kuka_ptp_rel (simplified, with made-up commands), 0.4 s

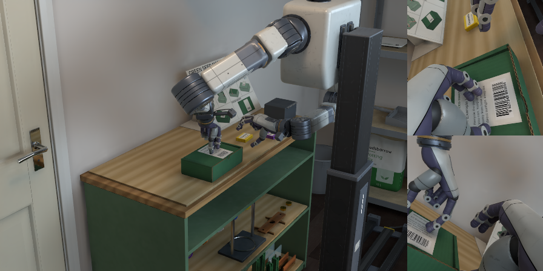R joints -4 9 -88 101 -84 -89 88, 265 76 133, 69 0 -73, 73 -2 69, 66, tips 15 7 125, 24 88 126, 6 88 125, -10 40 66, -21 39 60. L joints 46 62 -89 118 58 -34 -11, 357 166 92, -2 6 -100, -33 94 6, 43, tips 15 -22 124, 25 -80 127, 7 -81 128, -10 -40 66, -21 -39 59. Torso joints 888. Base. Camera -677 1732 903, 53 -76 -38, -82 -57 0

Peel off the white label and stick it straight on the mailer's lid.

R: PTP_REL {A1 -0.26, A2 12.15, A3 0.11, A4 12.30, A5 0.19, A6 -0.01, A7 -0.15}
R: GRIP(67.9)
L: PTP_REL {A1 -1.63, A2 -0.79, A3 -0.65, A4 -1.54, A5 -1.87, A6 1.61, A7 0.33}
L: GRIP(33.6)
L: SET_index({index_x -0.7, index_y 3.3, index_z -0.7})
L: SET_middle({middle_x -0.7, middle_y 6.9, middle_z -2.2})
